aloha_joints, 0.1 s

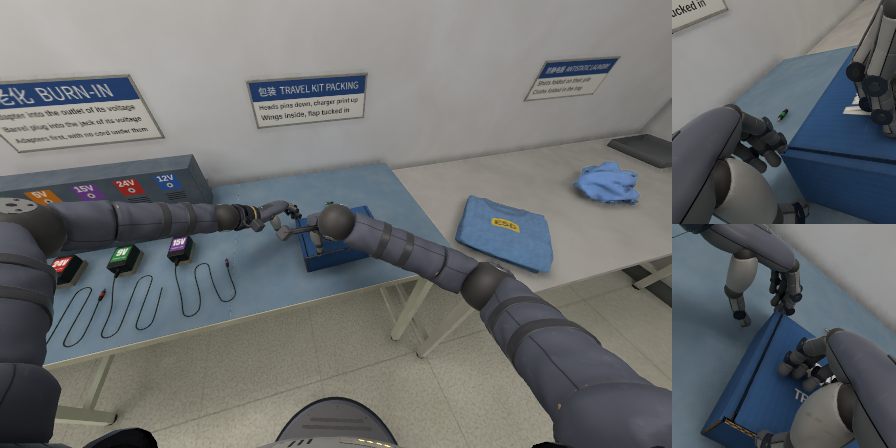R joints 57 13 -69 99 27 -81 57, 538 69 89, 3 7 -100, 95 31 5, 59, tips 15 12 124, 21 83 126, 4 90 124, -12 82 121, -28 83 109. L joints 90 44 -125 83 40 7 70, 637 156 55, 14 -43 -89, -82 45 -35, 40, tips 15 -19 124, 21 -74 125, 4 -74 125, -12 -75 122, -28 -77 109. Torso joints 726. Head 1 46. Camera 130 2 588, 70 2 -72, 3 -100 0
[1.566, 0.764, -2.176, 1.457, 0.704, 0.125, 1.220, 0.41, 0.015, -0.019, 0.124, 0.021, -0.074, 0.125, 0.004, -0.074, 0.125, -0.012, -0.075, 0.122, -0.028, -0.077, 0.109, 0.988, 0.219, -1.200, 1.726, 0.470, -1.410, 0.987, 0.62, 0.015, 0.012, 0.124, 0.021, 0.083, 0.126, 0.004, 0.090, 0.124, -0.012, 0.082, 0.121, -0.028, 0.083, 0.109, 0.726, 0.025, 0.801]

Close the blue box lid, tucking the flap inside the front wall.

[1.568, 0.756, -2.184, 1.446, 0.706, 0.135, 1.226, 0.42, 0.015, -0.019, 0.124, 0.021, -0.074, 0.125, 0.004, -0.074, 0.125, -0.012, -0.075, 0.122, -0.028, -0.077, 0.109, 0.977, 0.214, -1.206, 1.701, 0.476, -1.398, 0.982, 0.45, 0.015, 0.017, 0.124, 0.021, 0.082, 0.126, 0.004, 0.082, 0.125, -0.012, 0.080, 0.121, -0.028, 0.082, 0.109, 0.725, 0.025, 0.801]
